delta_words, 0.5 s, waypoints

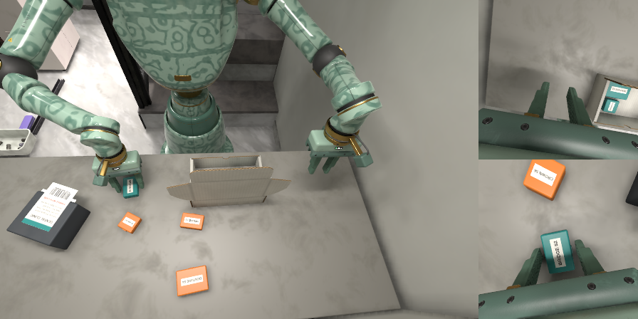R -280 668 268, 6 97 -25, -97 0 -24, 55. L 256 523 276, 1 98 -18, -100 -1 -8, 30. Base. Camera 685, 7 87 49, 100 -8 0

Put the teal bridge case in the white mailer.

R right 0 cw 1 close 6 L right 0 tipnear 1 B500500500
